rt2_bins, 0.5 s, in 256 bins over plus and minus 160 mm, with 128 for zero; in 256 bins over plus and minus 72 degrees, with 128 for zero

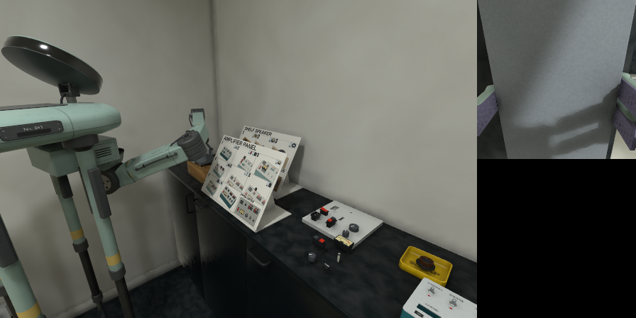R 700 -68 106, 2 1 -100, -93 38 -2, 103. Base. Camera -201 -891 509, 80 51 -32, 53 -85 -2

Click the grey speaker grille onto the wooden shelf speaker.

0 128 128 126 128 128 128 0 128 128 128
